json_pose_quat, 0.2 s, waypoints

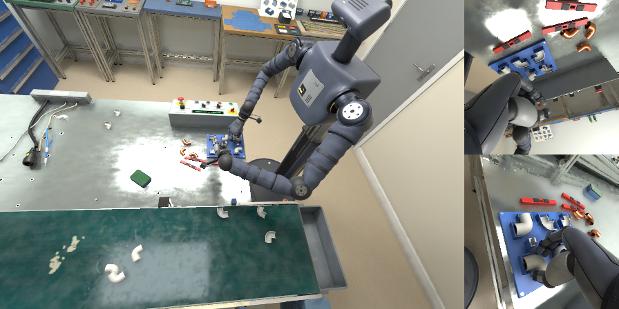R 348 -133 37, -8 -2 -100, 82 56 -7, 30, tips 15 24 124, 23 69 125, 7 69 125, -9 41 64, -21 40 57. L 520 -13 218, 3 -100 7, 20 7 98, 0, tips 15 -36 124, 16 -58 126, 6 -44 74, -10 -40 66, -22 -39 59. Base. Camera 694 583 1011, -24 -51 -83, -96 25 13
{"right": {"position": [0.348, -0.133, 0.037], "rotation": [0.032, -0.468, -0.883, 0.025], "gripper": 0.030, "thumb": [0.015, 0.024, 0.124], "index": [0.023, 0.069, 0.125], "middle": [0.007, 0.069, 0.125], "ring": [-0.009, 0.041, 0.064], "little": [-0.021, 0.040, 0.057]}, "left": {"position": [0.520, -0.013, 0.218], "rotation": [0.728, 0.678, 0.077, -0.064], "gripper": 0.000, "thumb": [0.015, -0.036, 0.124], "index": [0.016, -0.058, 0.126], "middle": [0.006, -0.044, 0.074], "ring": [-0.010, -0.040, 0.066], "little": [-0.022, -0.039, 0.059]}, "base": [0.000, 0.000, 0.000]}

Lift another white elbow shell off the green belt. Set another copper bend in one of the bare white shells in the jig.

{"right": {"position": [0.348, -0.133, 0.050], "thumb": [0.015, 0.024, 0.125], "index": [0.023, 0.070, 0.125], "ring": [-0.009, 0.041, 0.065], "little": [-0.021, 0.039, 0.058]}, "left": {"index": [0.015, -0.058, 0.126]}}
